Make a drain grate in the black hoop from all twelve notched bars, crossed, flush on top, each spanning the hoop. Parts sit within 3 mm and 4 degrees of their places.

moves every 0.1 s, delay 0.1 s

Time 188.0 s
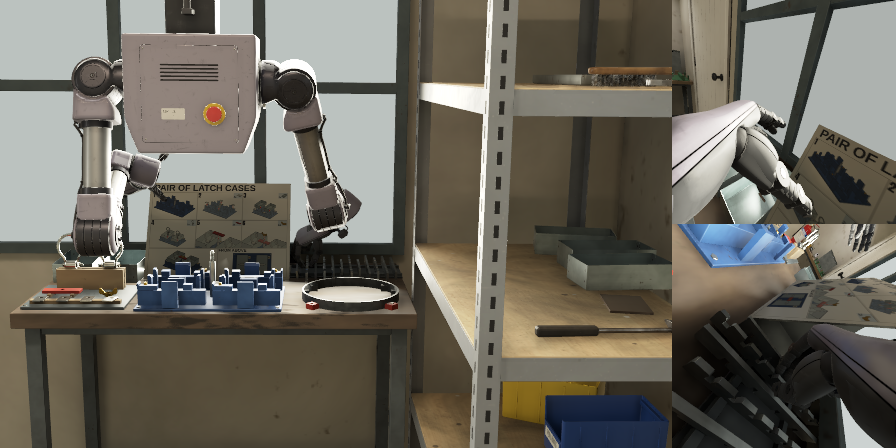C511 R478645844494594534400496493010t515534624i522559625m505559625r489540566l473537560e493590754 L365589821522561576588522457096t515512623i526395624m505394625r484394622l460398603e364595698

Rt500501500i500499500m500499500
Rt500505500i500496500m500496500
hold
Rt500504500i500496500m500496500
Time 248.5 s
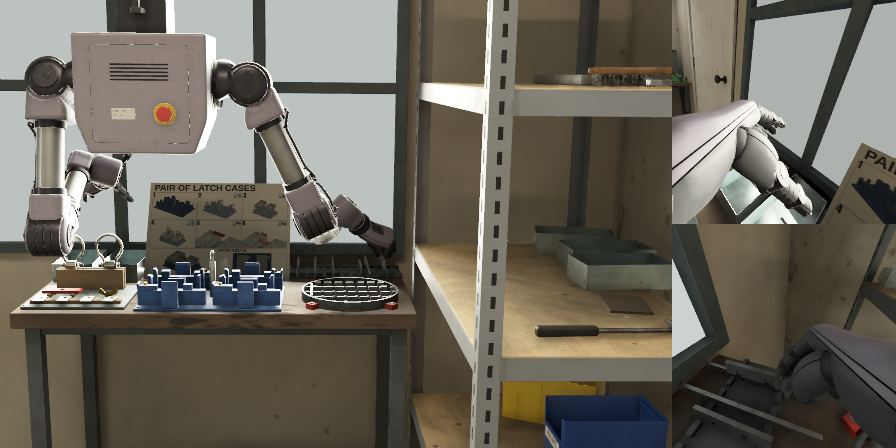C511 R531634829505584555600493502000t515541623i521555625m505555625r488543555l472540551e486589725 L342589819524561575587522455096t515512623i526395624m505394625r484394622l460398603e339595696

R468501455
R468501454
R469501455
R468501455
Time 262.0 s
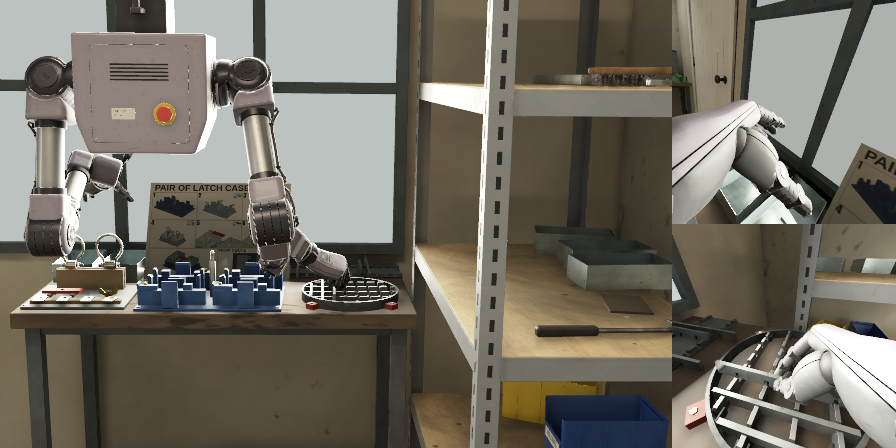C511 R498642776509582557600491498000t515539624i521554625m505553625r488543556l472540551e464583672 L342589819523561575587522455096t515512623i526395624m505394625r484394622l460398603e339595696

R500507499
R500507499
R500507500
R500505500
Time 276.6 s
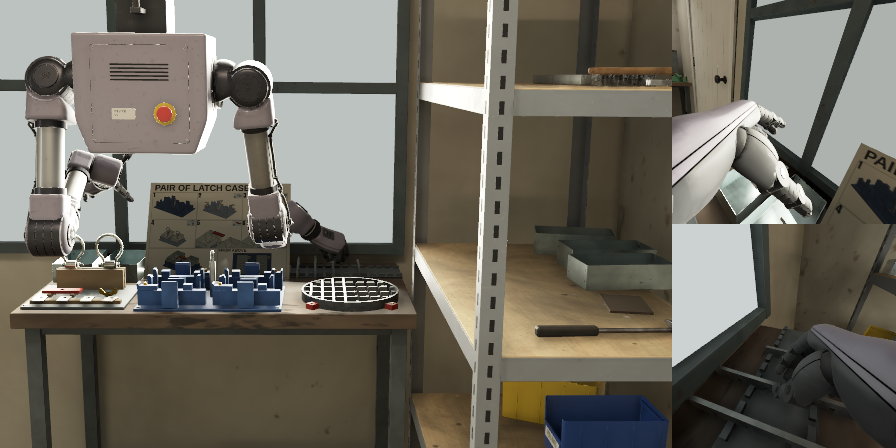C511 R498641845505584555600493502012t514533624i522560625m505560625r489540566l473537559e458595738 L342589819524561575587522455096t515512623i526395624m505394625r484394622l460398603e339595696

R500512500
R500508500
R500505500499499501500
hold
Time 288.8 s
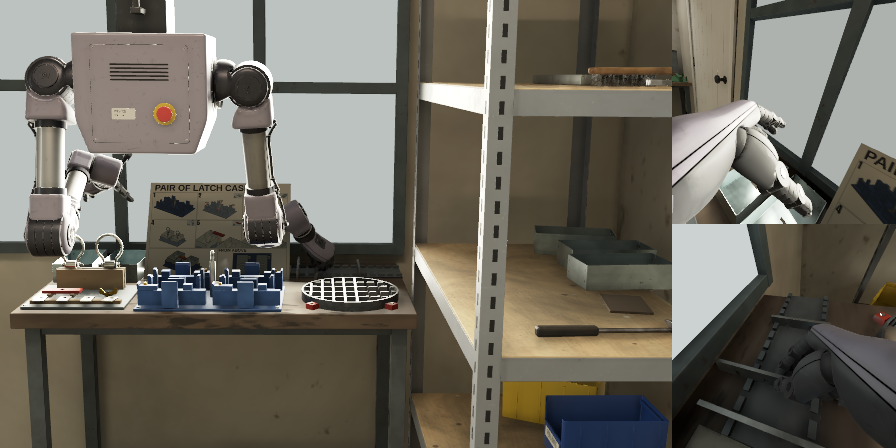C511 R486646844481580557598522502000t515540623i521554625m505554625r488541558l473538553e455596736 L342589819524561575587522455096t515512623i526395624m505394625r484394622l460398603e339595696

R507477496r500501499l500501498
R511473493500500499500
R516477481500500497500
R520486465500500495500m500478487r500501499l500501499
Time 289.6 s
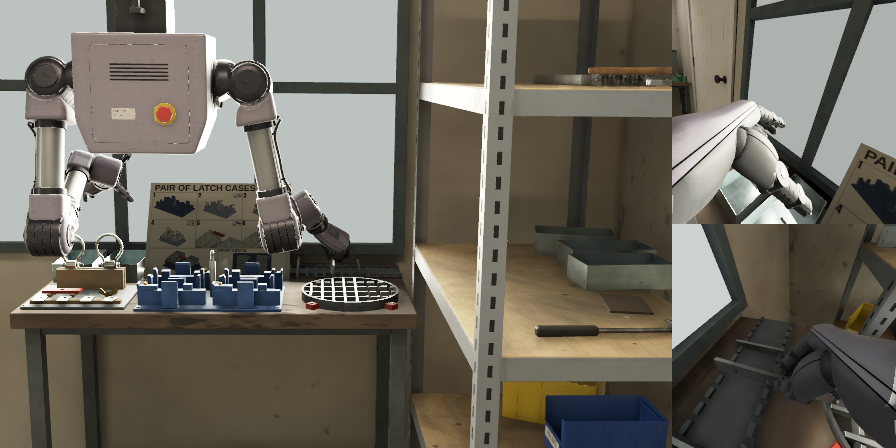C511 R499635821489582557599512501000t515540623i521554625m505554625r488543556l472540550e466596715 L342589819524561575587522455096t515512623i526395624m505394625r484394622l460398603e339595696

R523501450501500494500
R523501449501500494500
R523501449500500494500
R522501450500500494500
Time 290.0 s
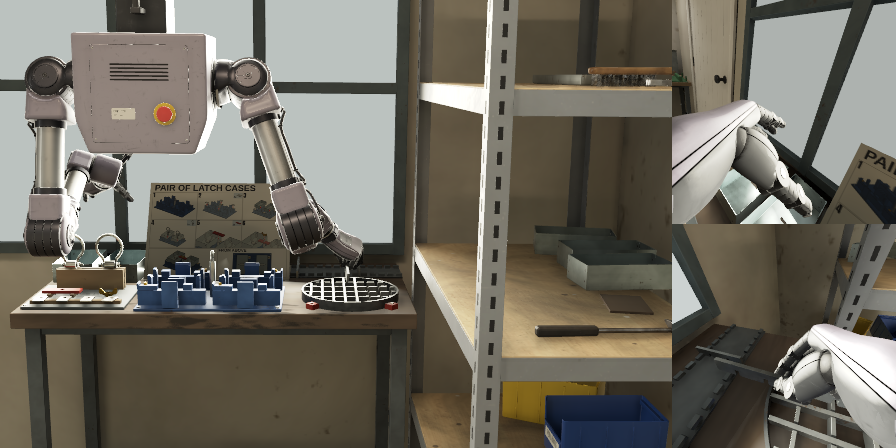C511 R509635799496582557600503501000t515540623i521554625m505554625r488543556l472540550e478588693 L342589819524561575587522455096t515512623i526395624m505394625r484394622l460398603e338595696

R520501456500500494500
R517503462500500495500
R514505469500500496500
R510506478
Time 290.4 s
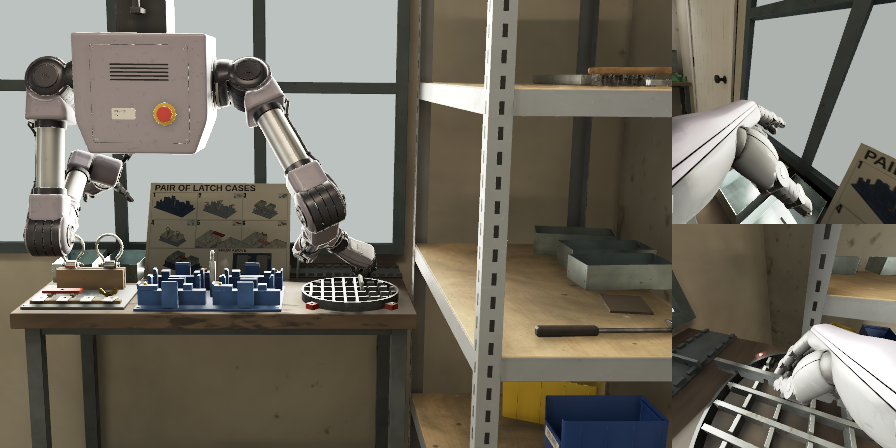C511 R517636781503582557600496502000t515540623i521554625m505554625r488543556l472540550e490575677 L342589819524561575587522455096t515512623i526395624m505394625r484394622l460398603e338595696

R505507489500500499500
R502505496t507538477m500478485
R500502499
hold
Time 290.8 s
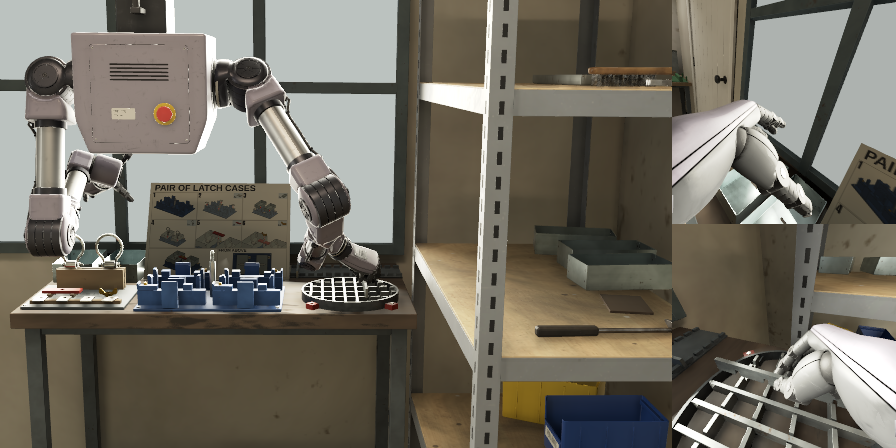C511 R518639776504582558600494502000t515540624i521554625m505554625r488543556l472540550e492571673 L342589819524561575587522455096t515512623i526395624m505394625r484394622l460398603e339595696

R501500500
hold
R500501500499500500500
R499503499497500500500
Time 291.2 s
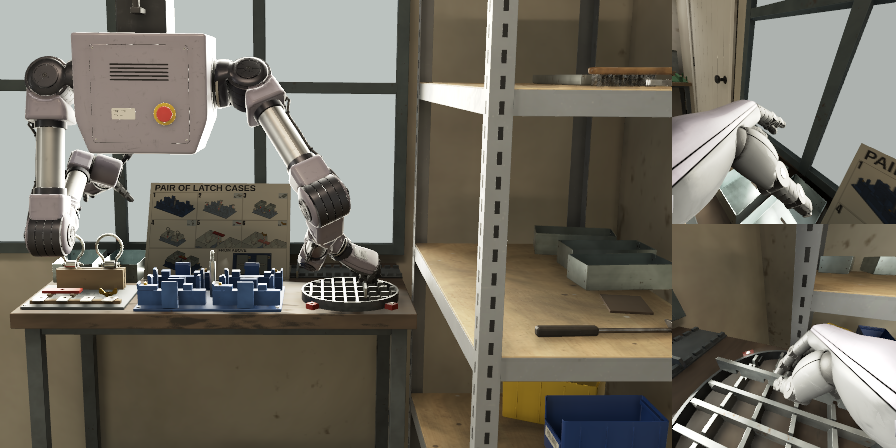C511 R519639776504582557600494502000t515540624i521554625m505553624r488543556l472540550e492571673 L342589819524561575587522455096t515512623i526395624m505394625r484394622l460398603e339595696

R499505499497501500500
R500505500
R503505500
R505504500
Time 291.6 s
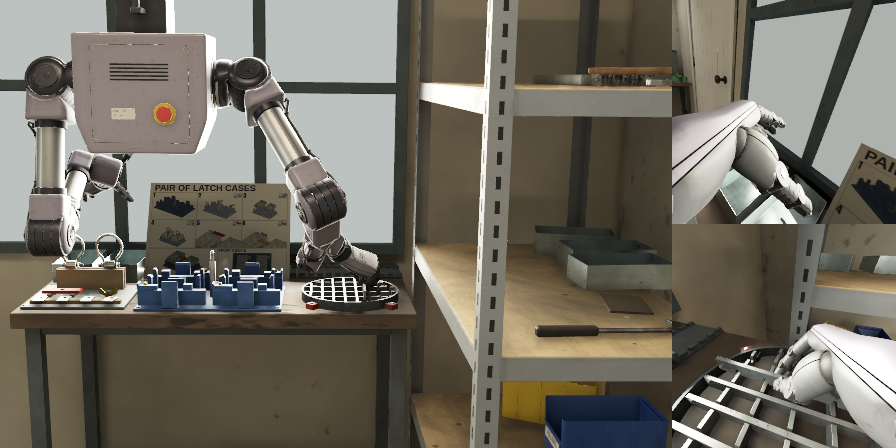C511 R518641776504584555600494501000t515540624i521554625m505553625r488543556l472540550e491573674 L342589819523561575587522455096t515512623i526395624m505394625r484394622l460398603e339595696

R506504500
R505503500
R503504500
R501506500
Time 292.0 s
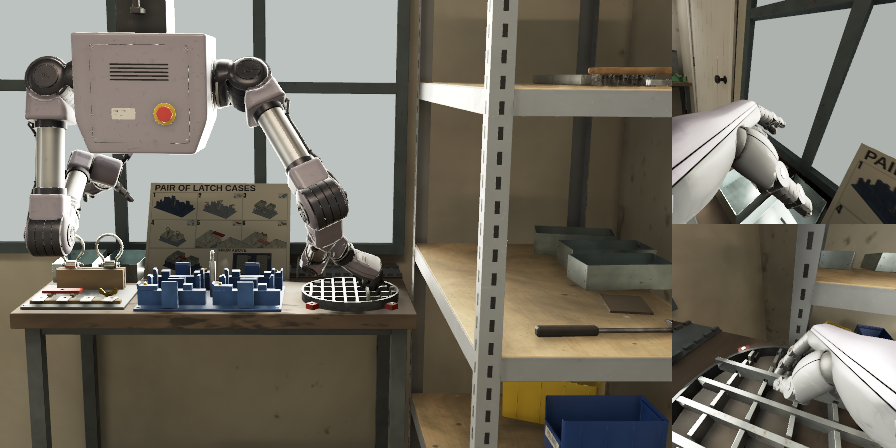C511 R521643776504583555600494501000t515540624i521554625m505553624r488543556l472540550e491573675 L342589819524561575587522455096t515512623i526395624m505394625r484394622l460398603e339595696

R500507499
R500507500
R500506500
R500504500
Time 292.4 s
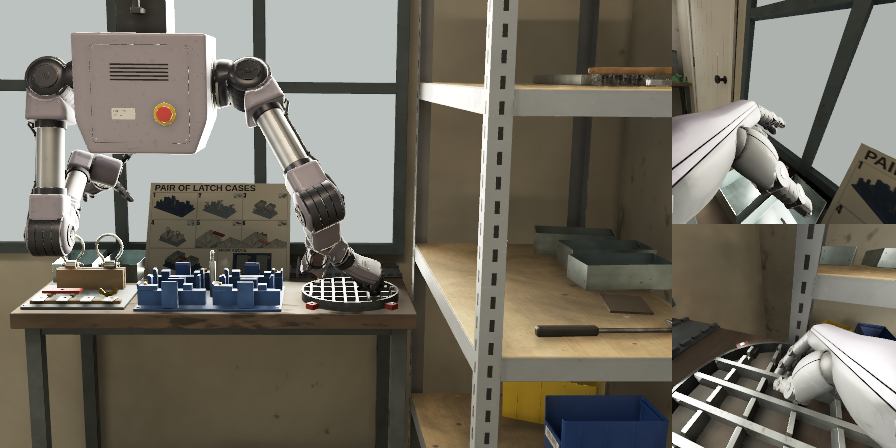C511 R521646776504583555600494501000t515540624i521554625m505553625r488543556l472540550e490574676 L342589819523561575587522455096t515512623i526395624m505394625r484394622l460398603e339595696

R500502500
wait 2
Rt504530485i499482491m500483489
Rt501511496i499494497m500494497
Rt500499500i500501500m500501500
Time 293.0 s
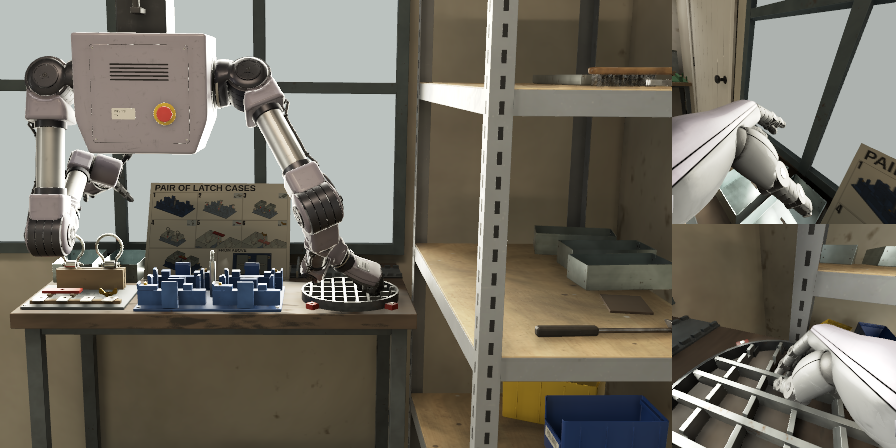C511 R521647776504583555600494501000t515540624i521554625m505554625r488543556l472540550e489575676 L342589819524561575587522455096t515512623i526395624m505394625r484394622l460398603e339595696

hold
Ri500501500
R500501500t500500499m500500499
Rt500498500i500503500m500502500
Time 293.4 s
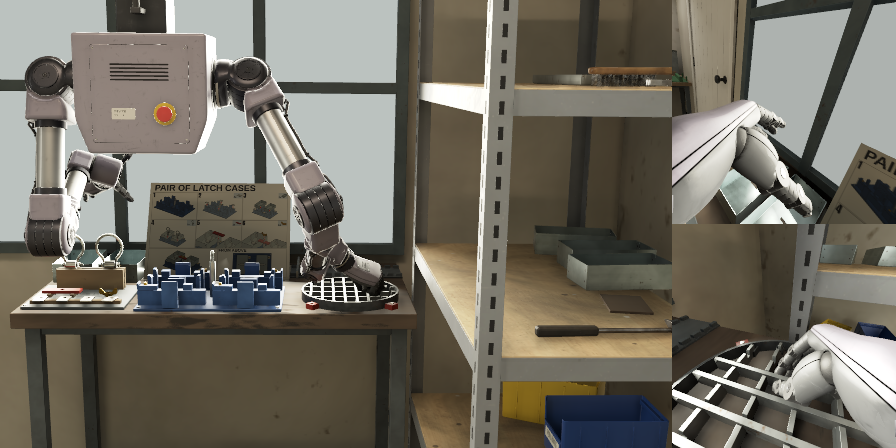C511 R521647776504584555600494501004t515537624i521556625m505556625r488543556l472540550e489575676 L342589819524561575587522455096t515512623i526395624m505394625r484394622l460398603e339595696

Rt500497500m500504500
Rt500497500
R500498499
R500496499m500501500
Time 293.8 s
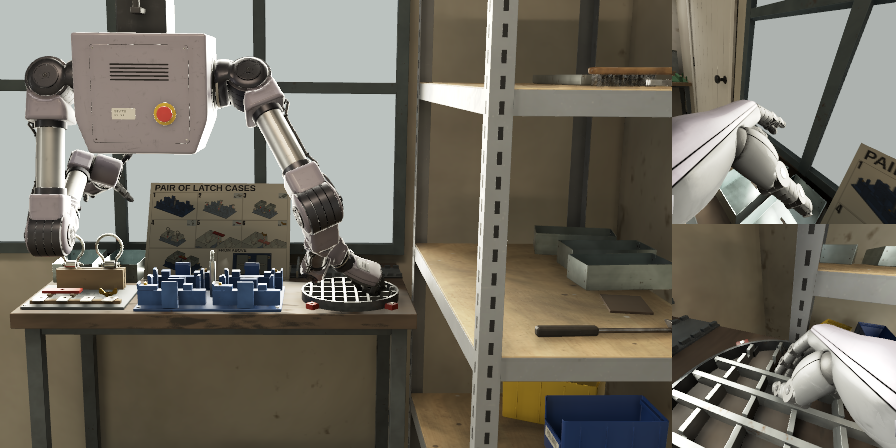C511 R521647776504584555600494501009t515535624i522559625m505559625r488543556l472540550e489575676 L342589819524561575587522455096t515512623i526395624m505394625r484394622l460398603e339595696

R500490500
R499483503r500499502l500499501
R493477514500500502500r500499505l500499504
R484477526500500505500t500500501r500499505l500499504
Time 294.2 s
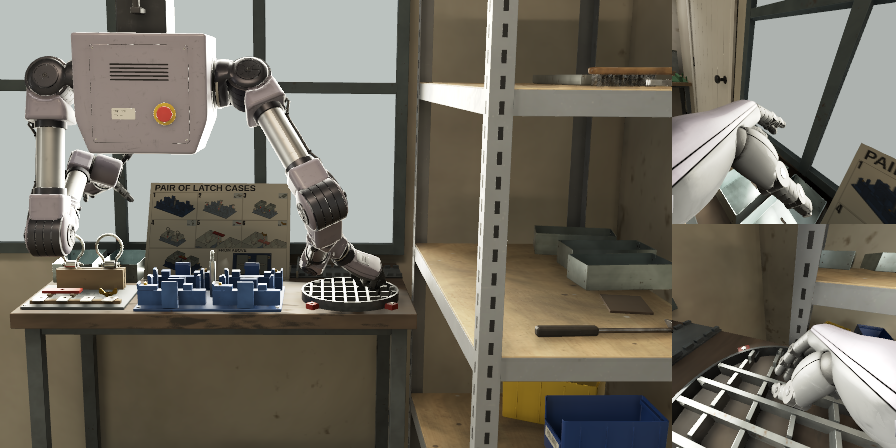C511 R520642777504584555600495501011t515534624i522559625m505559625r488542557l472540551e491573675 L342589819524561575587522455096t515512623i526395624m505394625r484394622l460398603e339595696

R476483538501500507500i500501500r500499506l500499505
R472492543501500507500r500499505l500499504
R471497545500500507500m500501501r500499504l500499504
R471500545500500508500l500499503
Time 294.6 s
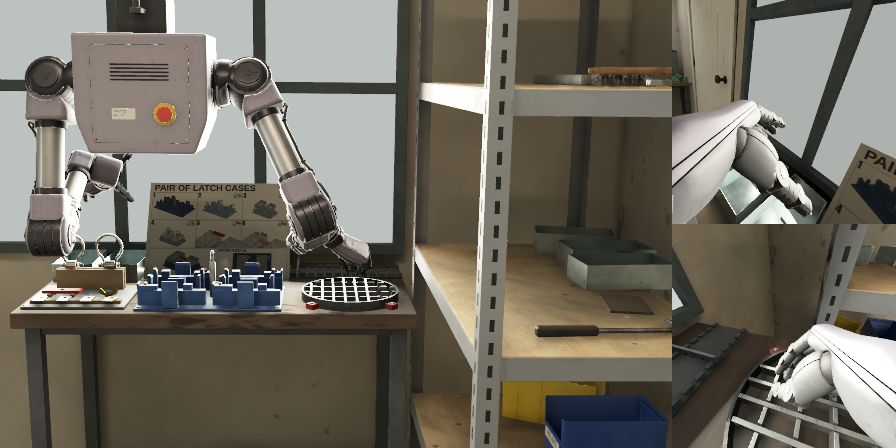C511 R510636793496583556600504501011t515533625i522560625m505559625r489540564l473538557e485581683 L342589819523561576587522455096t515512623i526395624m505394625r484394622l460398603e339595696

R472500546500500508500r500500501
R471500546500500508500
R471500546501500508500
R471500546501499508500
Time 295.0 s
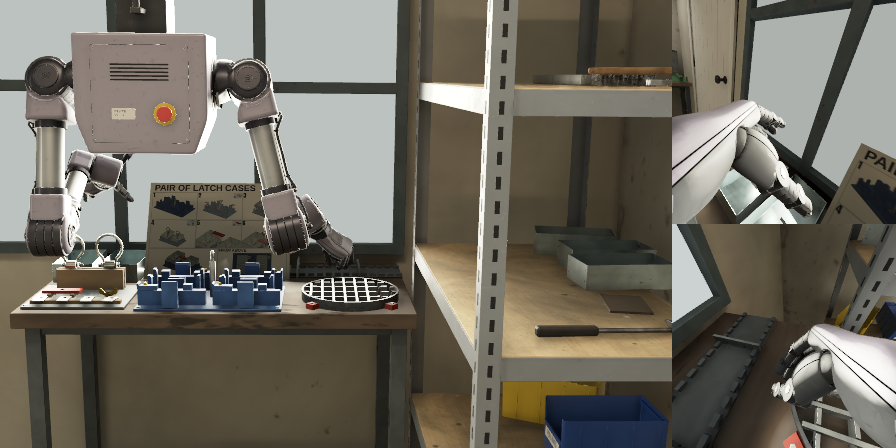C511 R498636812486582556599516501012t515533625i522560625m505560626r489540566l473538559e471593701 L342589819523561576587522455096t515512623i526395624m505394625r484394622l460398603e339595695

R471500545500499508500
R472500544500500508500
R473502542500500508500
R473504540501500507500
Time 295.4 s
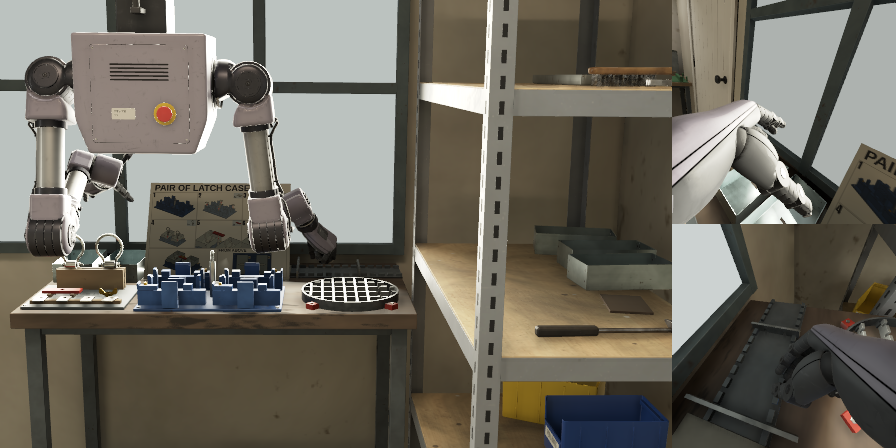C511 R485636832476579556596527502012t515533625i522560625m505560626r489540566l473538559e459597721 L342589819523561576587522455096t515512623i526395624m505394625r484394622l460398603e339595695

R477507531501500506500
R481510522500500504500
R488511511
R494509504500500501500
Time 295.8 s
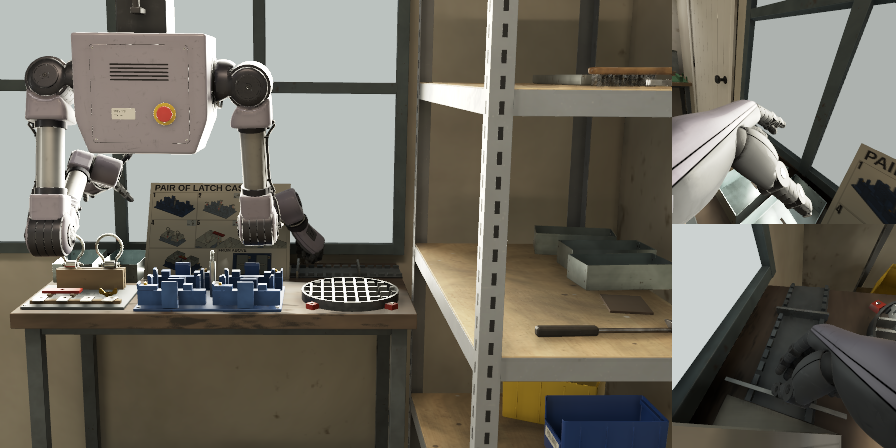C511 R476640844471577556594534502012t515533625i522560625m505560626r489540566l473538559e452596735 L342589819523561576587522455096t515512623i526395624m505394625r484394622l460398603e339595696

R498505499
hold
hold
hold
R497506500
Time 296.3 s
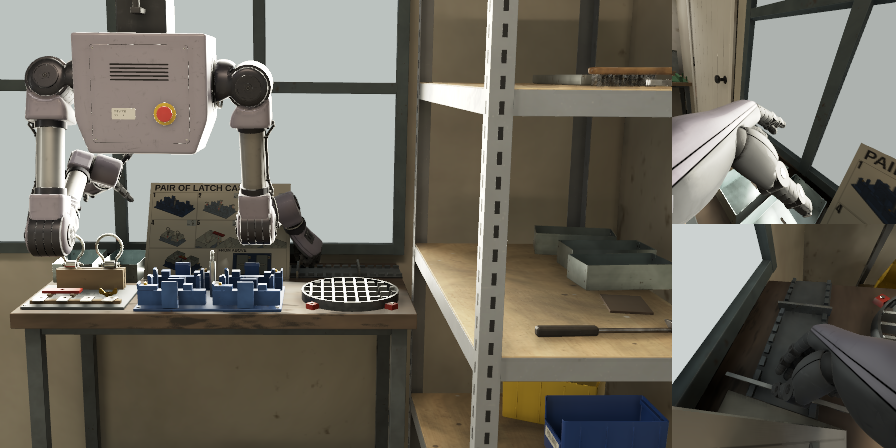C511 R475641844470577557594535502012t515533625i522560625m505560626r489540566l473538559e451596736 L342589819524561575587522455096t515512623i526395624m505394625r484394622l460398603e339595696

R494511500
R493512500
R495509500
R498505500
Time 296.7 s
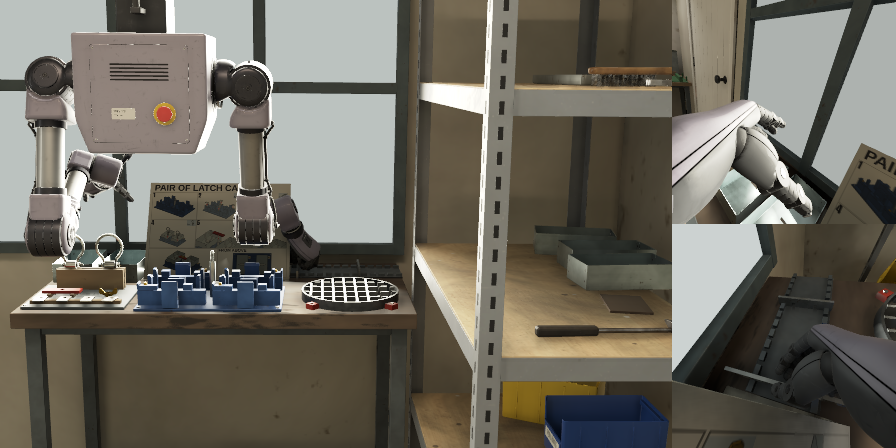C511 R473645844470577556594535502012t515533625i522560625m505560626r489540566l473538559e449596736 L342589819523561575587522455096t515512623i526395624m505394625r484394622l460398603e339595696

hold
Rt500503500i500498500m500499500
Rt500506500i500495500m500495500
hold
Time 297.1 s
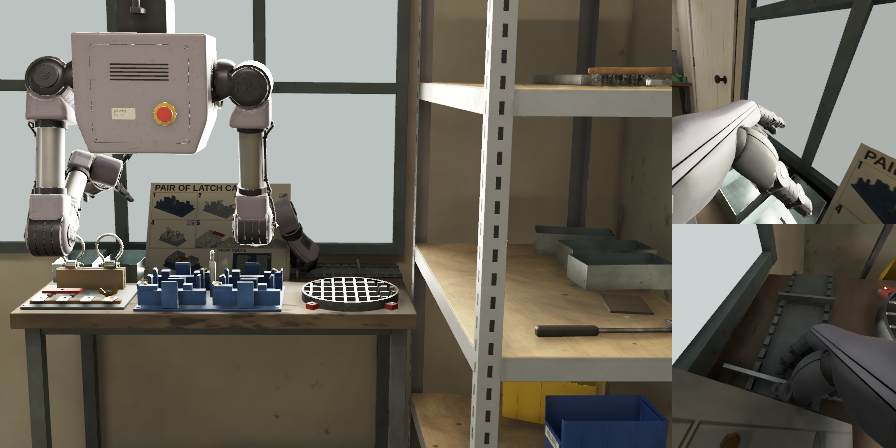C511 R473646844470577557594535502011t515534625i522560625m505559625r489540566l473538559e449596736 L342589819524561575587522455096t515512623i526395624m505394625r484394622l460398603e339595696

R500501500t500501500i499495500m500501500
Rt500500499i499495500m500501500
Rt501512496i500496498m500495498
Rt503529488i499489495m500487495r500500498l500500498
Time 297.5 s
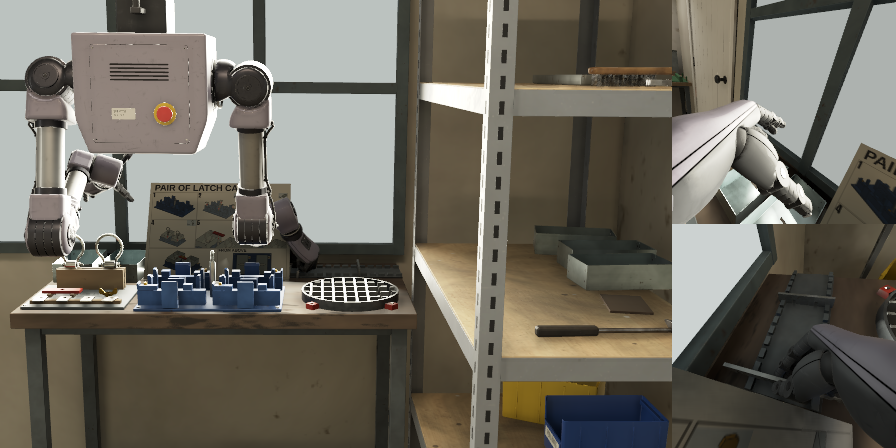C511 R473646844470577557594535502006t515535625i521554626m505557625r489540566l473538559e449596736 L342589819524561575587522455096t515512623i526395624m505394625r484394622l460398603e339595696

Rt506542477i499482490m500480489r500500497
Rt506542475i498478488m500478487r500500497l500500497
Rt506538478i498478489m500480488r500500497
Ri498478489m500479488r500500497l500500498
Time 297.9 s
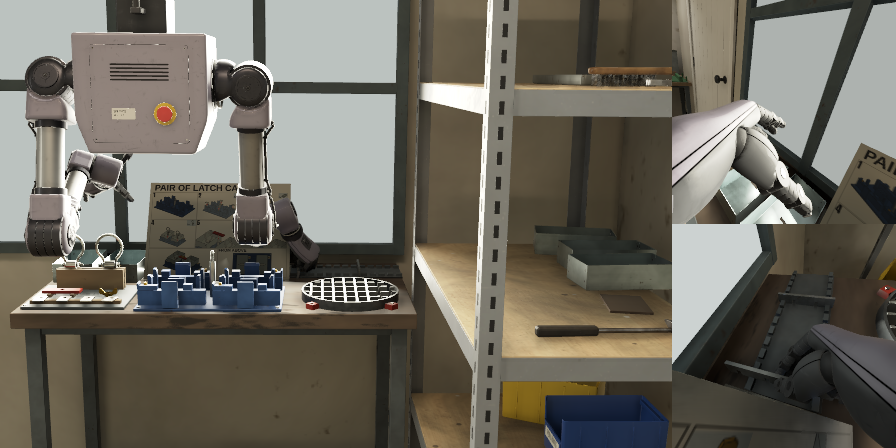C511 R473646844470577557594535502000t515540624i521555625m505556625r489540563l473538557e449596736 L342589819524561575587522455096t515512623i526395624m505394625r484394622l460398603e339595696

Rt507540475i498477488m500479487l500500498
R499499500r500501497l500500498
R501495500l500501498
R504488500
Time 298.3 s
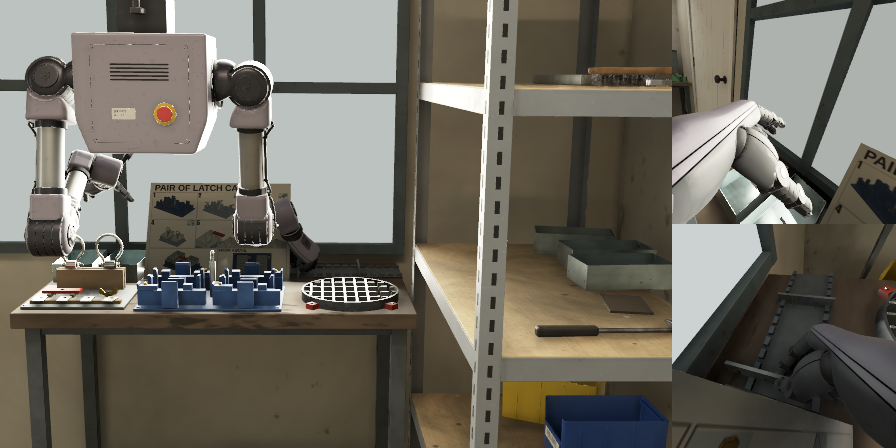C511 R473646844470577556594535502000t514541624i521555625m505556625r489541560l473538555e449596736 L342589819524561575587522455096t515512623i526395624m505394625r484394622l460398603e339595696

R509479500m500478487r500501498l500501498
R515473498501500499500
R522477487500500497500t507537479i498478489m500480488r500501498l500501498
R526485474500500495500t507537478i498477488m500479487r500501499
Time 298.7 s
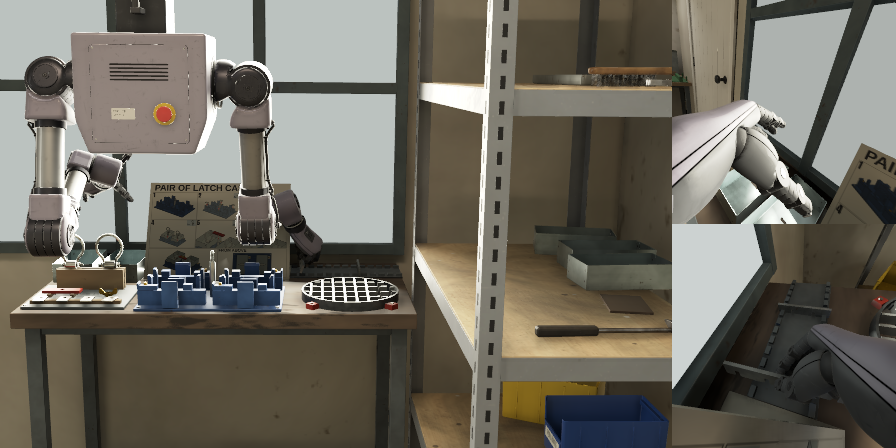C511 R476638844471577557594534502000t514541623i521555625m505556625r488542557l473539552e451596735 L342589819524561575587522455096t515512623i526395624m505394625r484394622l460398603e339595696

R529493463500500494500t508539476i498476487m500478486l500501499
R532498457500500493500
R533500455500500492500
R532500456501500492500
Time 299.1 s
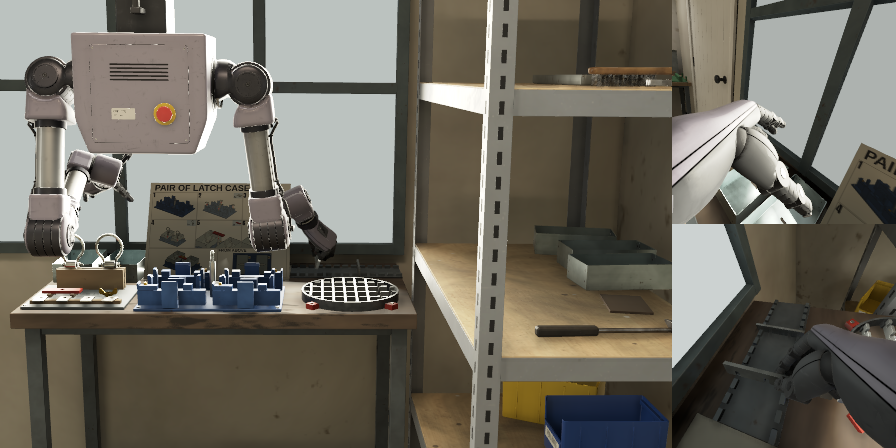C511 R488635830477579557596526502000t515541623i521555625m505556625r488543556l472540551e461597721 L342589819524561575587522455096t515512623i526395624m505394625r484394622l460398603e339595696

R531500456501500492500
R533501455500501492500
R532501456500501492500
R532500457500500492500
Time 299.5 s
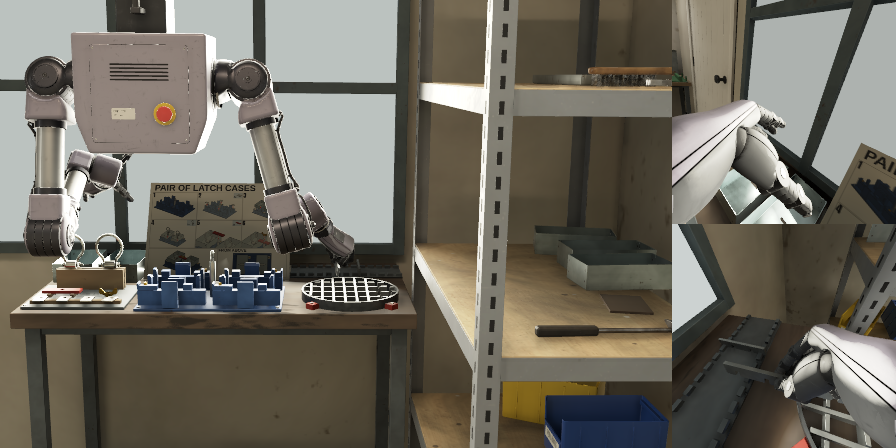C511 R502635810487581557599515501000t515541623i521555625m505556625r488543556l472540551e475592701 L342589819524561575587522455096t515512623i526395624m505394625r484394622l460398603e338595696

R531500456500500492500
R532501456500500492500
R530502458500500492500
R527502462500500493500
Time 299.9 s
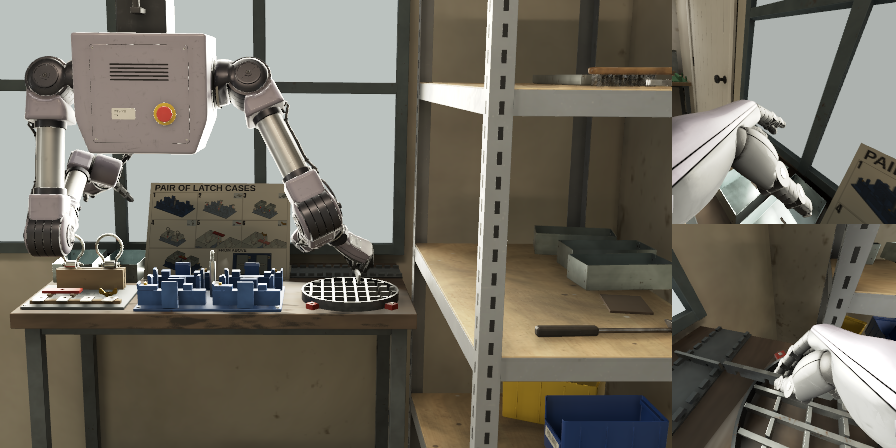C511 R515635792497582557600503501000t515541623i521555625m505556625r488543556l472540551e491579684 L342589819524561575587522455096t515512623i526395624m505394625r484394622l460398603e338595696

R522504470500500495500
R517505477500500496500
R510506487
R504507493
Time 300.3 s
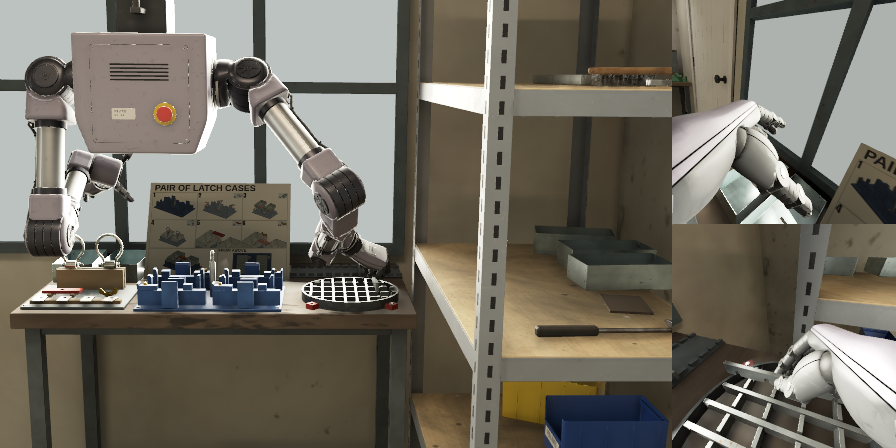C511 R525637778503582557600495502000t515541623i521555625m505556625r488543556l472540551e501567676 L342589819524561575587522455096t515512623i526395624m505394625r484394622l460398603e339595696

R501505498500501499500
hold
Rt508538477i498475487
hold
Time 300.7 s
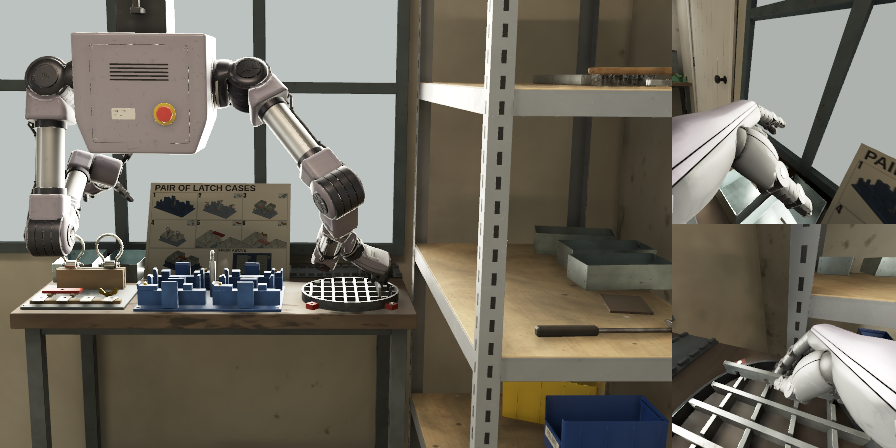C511 R526639776505582557600494501000t515541623i521555625m505556625r488543556l472540551e500567676 L342589819524561575587522455096t515512623i526395624m505394625r484394622l460398603e339595696

hold
hold
R500499501
hold
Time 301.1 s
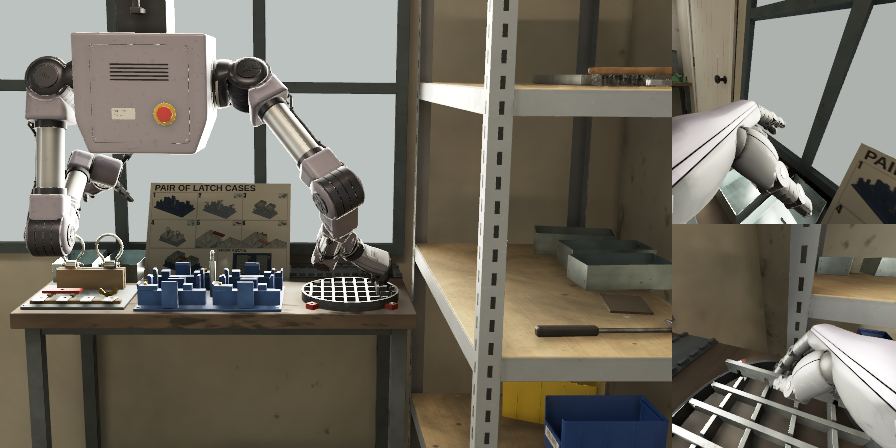C511 R526639776505582557600493501000t516541624i521555625m505555625r488543556l472540551e500567676 L342589819524561575587522455096t515512623i526395624m505394625r484394622l460398603e339595696

hold
hold
R500503499500498501500
R500506499501497501500
R500507499
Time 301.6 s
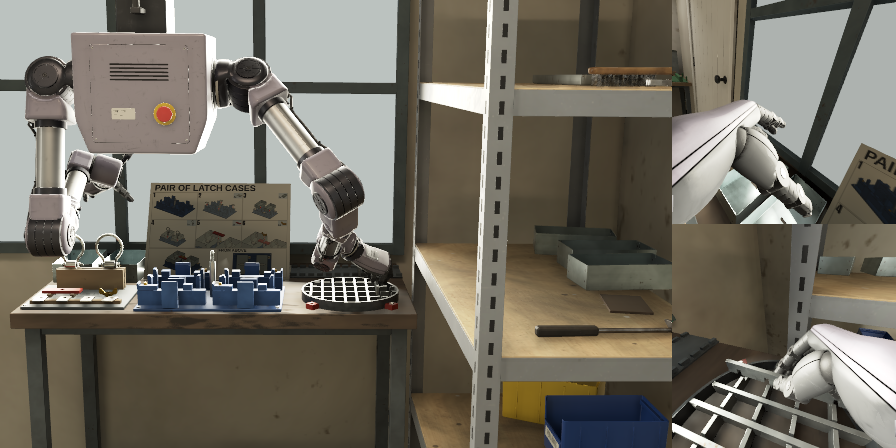C511 R526639777504582557600494502000t516541624i521555625m505555625r488543556l472540551e500567676 L342589819524561575587522455096t515512623i526395624m505394625r484394622l460398603e339595696

R501506499500499500500
R502505500
R505504500
R504503500
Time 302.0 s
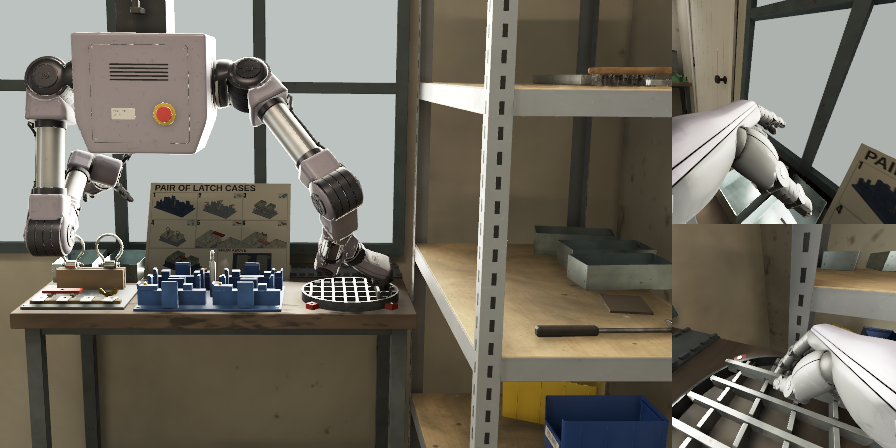C511 R527642776502582558600494504000t516541624i521555625m505555625r488543556l472540551e499568676 L342589819524561575587522455096t515512623i526395624m505394625r484394622l460398603e339595696

R503503500
R502505500
R500507500
R499508500t506538478i498474486
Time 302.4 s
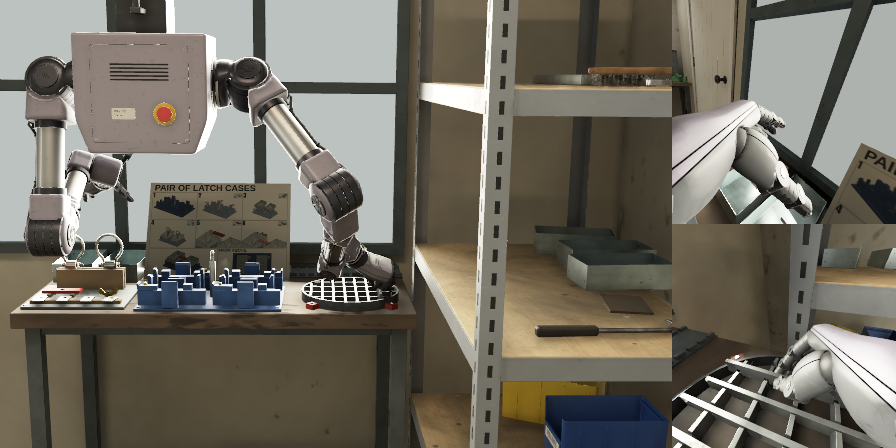C511 R528644776502582558600494504000t516541624i521555625m505555625r488543556l472540551e499569677 L342589819524561575587522455096t515512623i526395624m505394625r484394622l460398603e339595696

R500508500
R501505500
R501503500
hold
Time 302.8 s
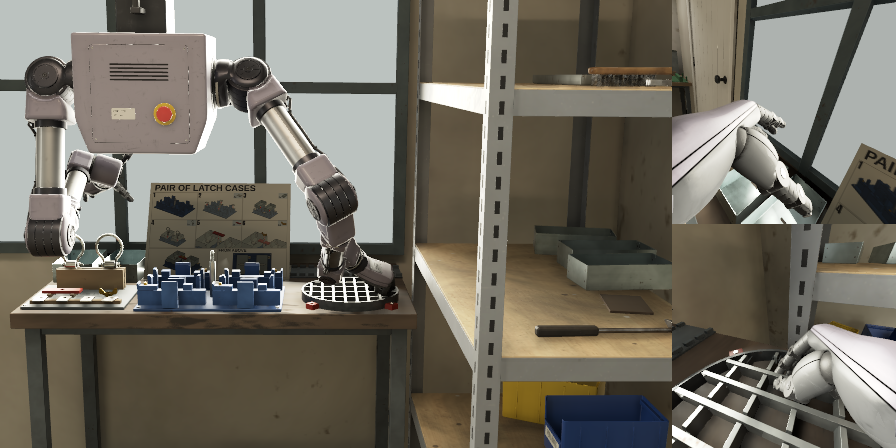C511 R528647777502582558600494504000t516541624i521555625m505555625r488543556l472540551e496571677 L342589819523561575587522455096t515512623i526395624m505394625r484394622l460398603e339595696

hold
Rt504530485i498480490m500484491
Rt501511496i499493497m500494497
Rt500499500i500501500m500501500
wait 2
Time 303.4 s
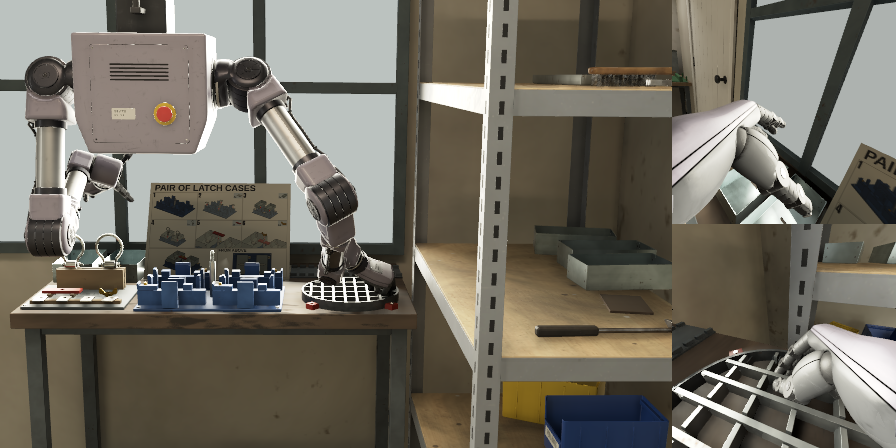C511 R528647776502582558600494504003t516539624i521557626m505556625r488543556l472540551e496571677 L342589819524561575587522455096t515512623i526395624m505394625r484394622l460398603e339595696

Rt500500499i500501500m500501500
Rt500498500i500503500m500503500
Rt500497500i500504500m500504500
Ri500502500
hold
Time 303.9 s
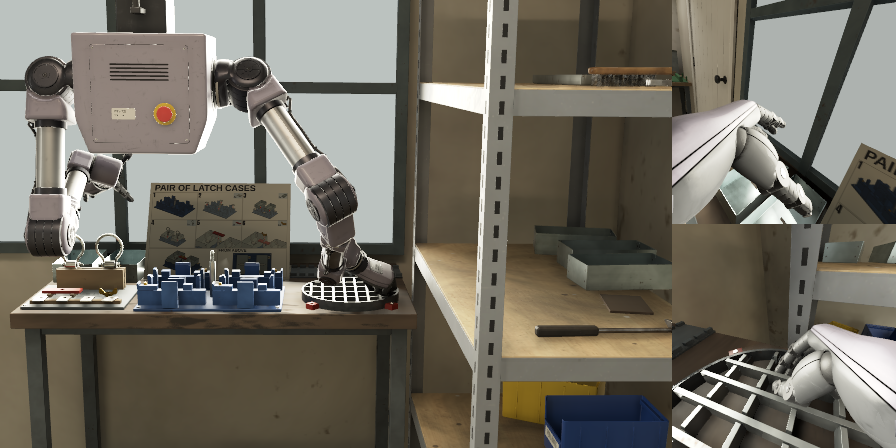C511 R528648777502582558600494504008t516537624i522560626m505559625r488543556l472540551e496571677 L342589819524561575587522455096t515512623i526395624m505394625r484394622l460398603e339595696

Rt500498500
R499499500
R499496500m500500499
R499490500
R500484503m500499500r500499503l500499502
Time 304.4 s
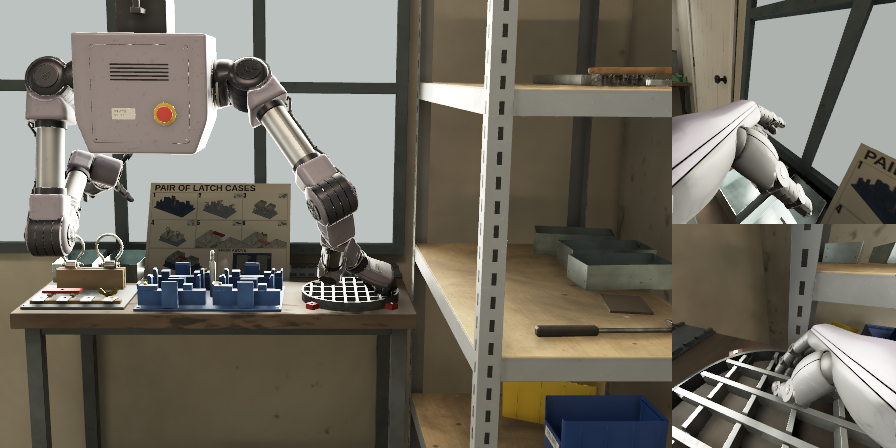C511 R528647777502582558600494504010t516535624i522560626m505560625r488543556l472540551e496571677 L342589819524561575587522455096t515512623i526395624m505394625r484394622l460398603e339595696

R499478516496500500500t499499501r500499505l501498505
R496475531492500500500r500499505l501498506
R493480545488501499500r500499505l500499505
R492489552485501499500r500499505l500500503
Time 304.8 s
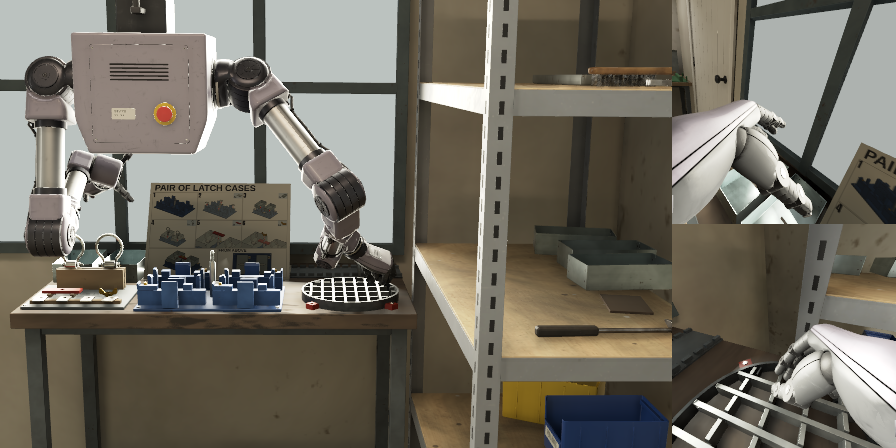C511 R527639782502585553600495504011t515534624i522560626m505560625r488542560l473538556e500570680 L342589819524561575587522455096t515512623i526395624m505394625r484394622l460398603e339595695

R491495556485500499500r500499504l500500502
R491497557485500499500
R492498555484501499500l500500501
R491497555484500499500
